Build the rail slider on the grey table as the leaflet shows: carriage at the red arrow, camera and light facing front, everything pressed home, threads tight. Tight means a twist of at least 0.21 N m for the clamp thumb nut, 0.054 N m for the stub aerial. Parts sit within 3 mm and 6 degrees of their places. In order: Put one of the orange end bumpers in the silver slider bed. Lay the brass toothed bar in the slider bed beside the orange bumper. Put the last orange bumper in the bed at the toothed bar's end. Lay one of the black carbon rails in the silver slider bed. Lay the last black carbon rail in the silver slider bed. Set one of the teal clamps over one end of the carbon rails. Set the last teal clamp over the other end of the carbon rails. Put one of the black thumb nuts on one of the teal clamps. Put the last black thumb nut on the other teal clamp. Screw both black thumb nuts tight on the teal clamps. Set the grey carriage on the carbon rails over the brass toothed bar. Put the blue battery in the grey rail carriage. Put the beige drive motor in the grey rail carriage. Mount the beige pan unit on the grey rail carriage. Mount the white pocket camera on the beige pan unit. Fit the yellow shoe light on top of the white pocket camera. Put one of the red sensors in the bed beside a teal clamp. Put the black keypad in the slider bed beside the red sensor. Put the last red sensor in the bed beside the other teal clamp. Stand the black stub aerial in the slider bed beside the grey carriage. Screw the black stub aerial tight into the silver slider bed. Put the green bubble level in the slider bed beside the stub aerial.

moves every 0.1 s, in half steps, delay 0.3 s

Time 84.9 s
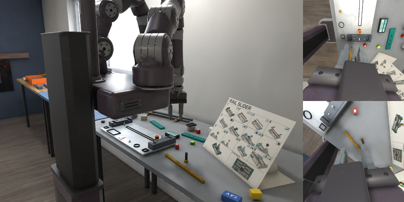C513 R533588522500600500600499502038e527463504 L504573558498600500585501553026e486449543

R557438399498558500500 L554566408500518498500
R555438400498556498500 L549566404500526498500
R555440400498554498500 L545564401497526496500
R555438400498552500500e501458401 L541564400497526496500
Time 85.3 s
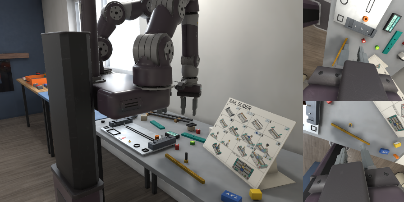C513 R547573499500600501590500456038e538446482 L519590538499600500569501572026e506466531

R555438400498550500500e489464403 L539566402500526498500
R555438400496548499500 L541566403500524498500
R555438400496542499500 L538564408497518496500
R555440402496538501500 L528558423
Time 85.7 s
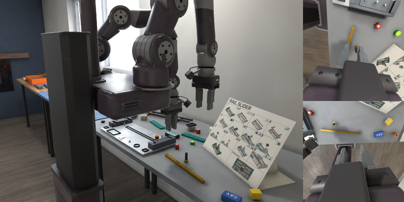C513 R558562480500600501569501428038e539438466 L528602520499600500580501560026e514476519

R553444404496532501500 L521548445498500498500
R545456415496524499500 L512528470
R535472433498518498500
R517486461
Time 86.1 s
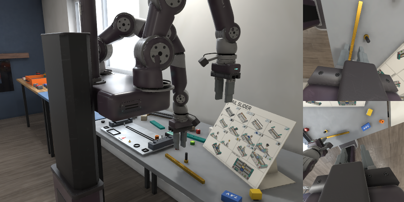C513 R570549459500600501543501410038e534432448 L535616502499600501587500549026e518491504

R504494487
hold
hold
hold
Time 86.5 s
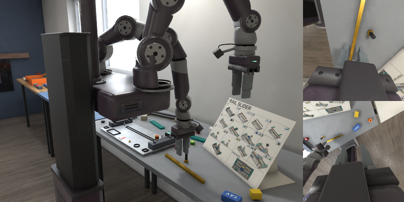C513 R578543445500600501531501405038e533431442 L537620498499600500587500550026e519495501

L498500498
R496498501
R494498503
hold
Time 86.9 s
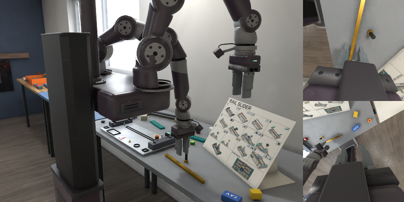C513 R578543445500600500531500405038e533431442 L537620498499600500587500550026e519495501

hold
hold
L500534502
L500568502
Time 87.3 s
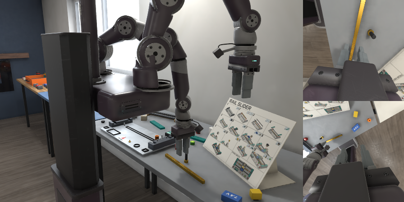C513 R578543446500600500531500405038e533431442 L537620498499600500587500550026e519495501

L500578502500502498500
L500566502
L498538502
hold
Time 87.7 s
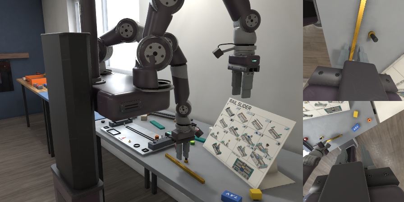C513 R578543446500600500531500405038e533431442 L537627498499600500587501550026e520502501

hold
L498498500500500500474
hold
L498500500
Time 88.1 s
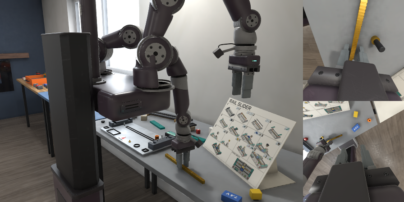C513 R578543446500600500531500405038e533431442 L538636499500600500587500549026e520511502

hold
hold
hold
hold
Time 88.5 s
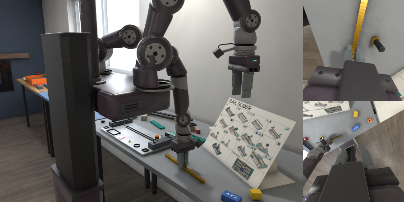C513 R578543446500600500531500405038e533431442 L538636499500600500587500549012e520511502

L498470502
L497436505
L496406517500508500500
L489392536500518500500
L482402563500528500500
L476422586500536502500
